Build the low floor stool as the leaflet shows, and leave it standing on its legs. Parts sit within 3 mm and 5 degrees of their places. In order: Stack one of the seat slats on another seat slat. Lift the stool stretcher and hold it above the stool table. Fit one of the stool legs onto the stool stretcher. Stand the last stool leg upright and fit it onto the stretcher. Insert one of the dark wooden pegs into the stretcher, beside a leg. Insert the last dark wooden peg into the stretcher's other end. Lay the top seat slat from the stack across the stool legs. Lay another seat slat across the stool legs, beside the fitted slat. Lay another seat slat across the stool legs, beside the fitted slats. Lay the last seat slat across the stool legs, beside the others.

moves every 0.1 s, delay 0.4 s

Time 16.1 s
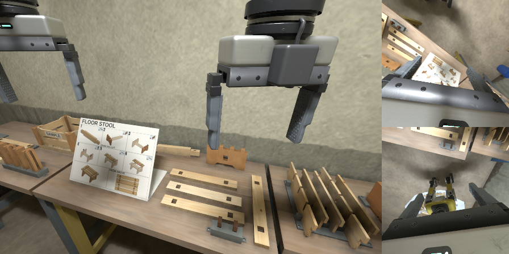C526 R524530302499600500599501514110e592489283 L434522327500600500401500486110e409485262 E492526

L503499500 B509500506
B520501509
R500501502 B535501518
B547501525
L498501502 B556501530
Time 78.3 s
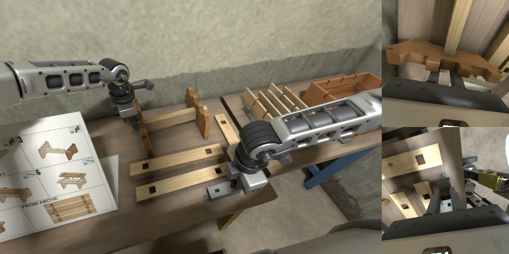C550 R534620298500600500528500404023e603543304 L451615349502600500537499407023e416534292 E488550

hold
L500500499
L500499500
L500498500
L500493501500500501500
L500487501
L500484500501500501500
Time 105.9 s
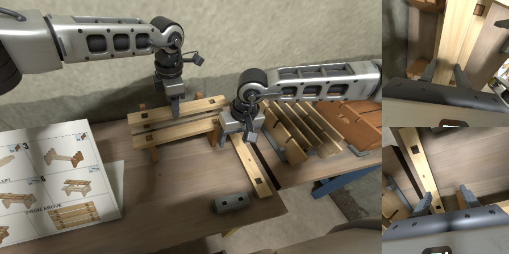C550 R535610327500600499402499478069e603537302 L488591345500600500530500405043e437522295 E488550

hold
hold
hold
R504502501 L499501503
R509505502 L498504508
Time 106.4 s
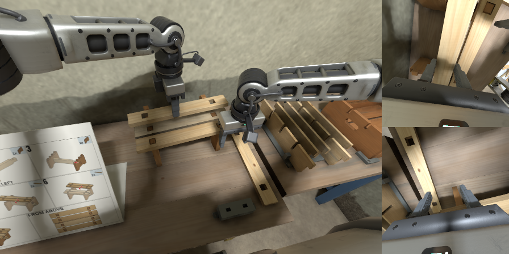C550 R535610327500600499402499478069e601537306 L488591345500600500530500405043e436522297 E488550

R518513503 L498510516
R526520505 L497514522
R531525506 L497513520
R531524506 L498509513501501500500
R523519504 L499504506
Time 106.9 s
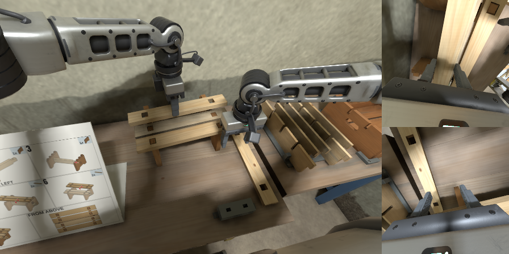C550 R537612328499600499402499478069e602537305 L488592347500600500530500405043e437523297 E488550

R514513502
R506506501
R502502501
hold
hold
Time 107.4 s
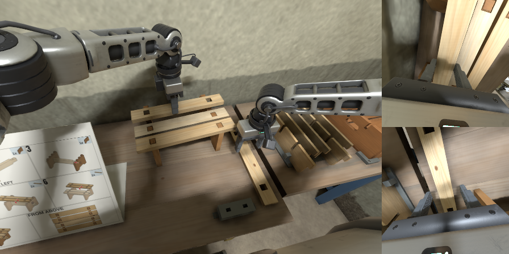C550 R551623330499600499402499478069e609540298 L487597355500600500529500404043e444529298 E488550

hold
hold
R500500499
hold
R500500499
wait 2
R499506500501500499500 L500504500
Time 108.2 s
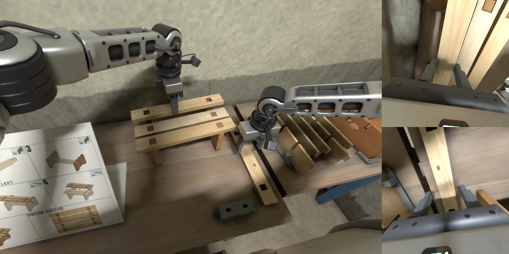C550 R552624331500600500402499478069e609540298 L487597355500600500529500404043e444529298 E488550

R498513500 L501509500
R498516500 L501512500
R499514500 L501511500
R500509499
hold
L500499500
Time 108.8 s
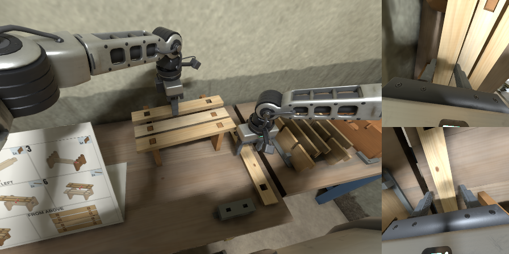C550 R552628330500600500402501478069e608541298 L487600355500600500530500404043e444530298 E488550

R500500500500500500460 L500500500499500500520
R500500501500500500460
R500500501500500500460
R500500500500500500490
R500500500500500500490
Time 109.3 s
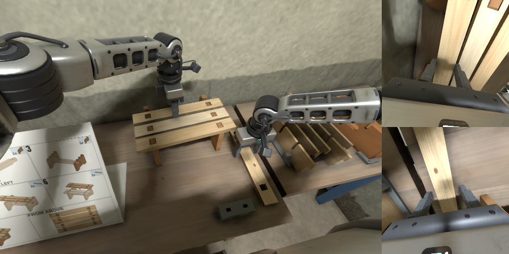C550 R552631330500600500402500478068e607543299 L487602355500600500529500404043e445532298 E488550

R500500500500500500490
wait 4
R500491500 L497496495
R500480500500501500500 L493492489
R499464502500503500500e508483496 L485489477
R499452504500505500500e506480497 L478490465
R497445509500509500500 L473490458
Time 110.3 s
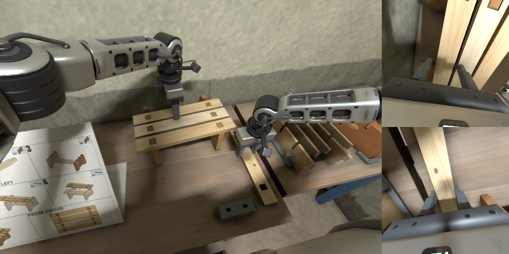C550 R552631330501600500402501478044e607543299 L487602355500600499529499404063e445532298 E488550

R495444513500514500500 L472490455500500500500
R490448520500522500500 L473490456
R484454526500529500500 L475490460
R474465532500535500500 L481495470
R466475536500538500500e464490530 L488499481e488498493
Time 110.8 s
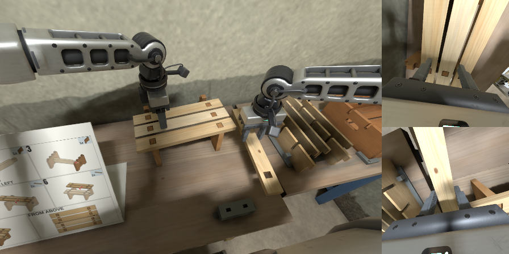C550 R551608333500600501401500489044e610536297 L477597339500600500529500404063e426524295 E488550

R459486536500537500500e456492532 L495501491e494497496
R455495534500535500500
R451502531501533500500
R450506528501530500500
R449509525501526500500
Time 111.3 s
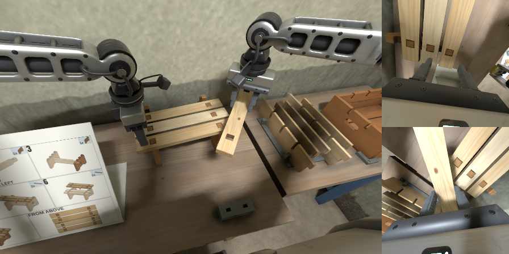C550 R538589349500600500411500546044e600529307 L467594323500600500529500404063e408519286 E488550

R448512522501523501500
R448514519501521501500
R451515516501518500500
R463514511501512500500
R477511507501506500500
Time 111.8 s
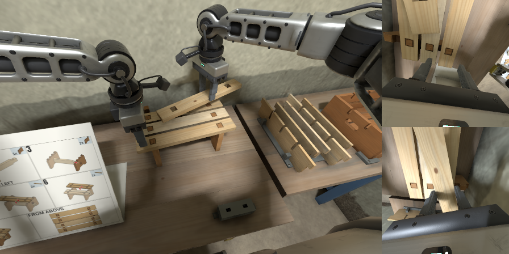C550 R512591364501600499449501586044e572530320 L467594322500600500529500404063e408518286 E488550

R490507504
L500500500
hold
hold
hold
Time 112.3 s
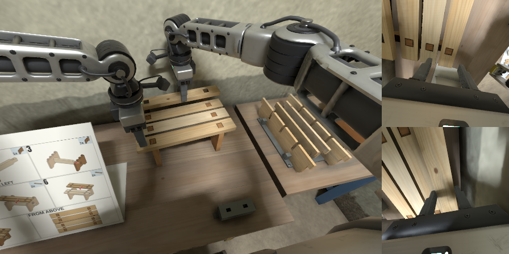C550 R492597370500600500471500596044e545534321 L467594322500600500529500404063e408518286 E488550

hold
hold
R501500500
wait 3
R498504501
R497509501499500500500
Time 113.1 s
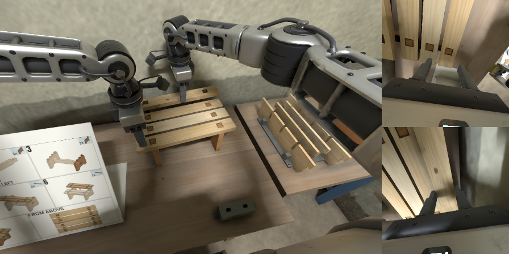C550 R492597370500600500470500595044e544535321 L467594322500600500529500404063e408518286 E488550

R497511501
R499511501500500500520
hold
R500503500
hold
hold
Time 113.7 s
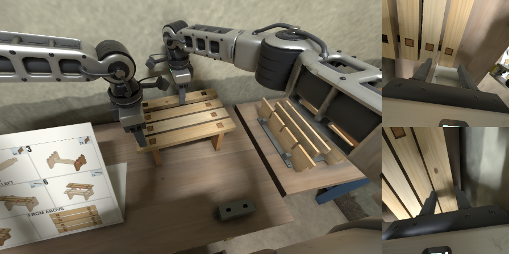C550 R491601370500600499470501595044e542537320 L467594322500600500529500404063e408518286 E488550

hold
R505495499 L500493500
R512490499 L500486500
R526484499 L500482500
R538482497 L500483500
R545480497 L501489500
R547479496
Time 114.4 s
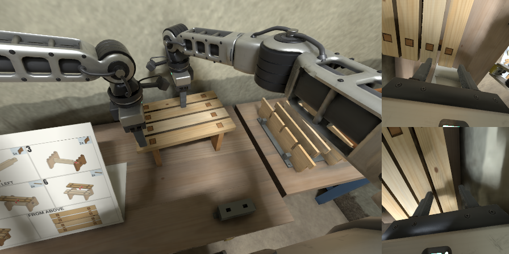C550 R492602370500600499470501595064e543537320 L467593322500600500529500404063e408518286 E488550

R547478496
R546477497
R544477497
R541479497
R531484497
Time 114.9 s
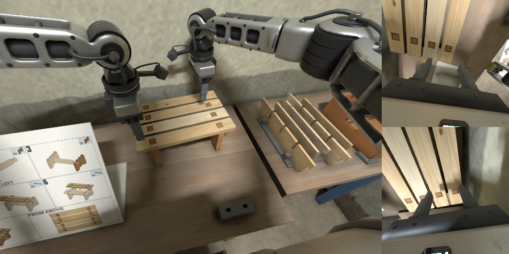C550 R511592369500600500470500595064e565532321 L467586322500600500529500404063e408515285 E488550

R520490498
R509495500
hold
R500500500
hold
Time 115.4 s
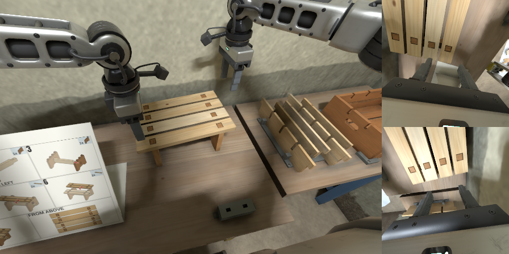C550 R533581367500600500470500596064e584527316 L467586322500600500529500404063e408515285 E488550

hold
hold
hold
hold
hold
